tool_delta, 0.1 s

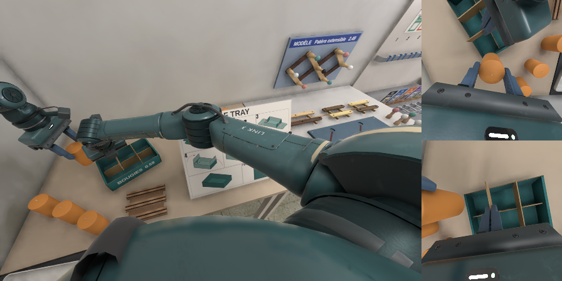R -373 466 367, -31 88 36, 75 0 66, 1. L -456 398 334, 15 99 8, -3 9 -100, 51. Base. Head -28 47. Camera 1419, 0 73 68, 100 0 0

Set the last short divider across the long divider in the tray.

R496501506500500500499 L500500499500500500491 B500500500
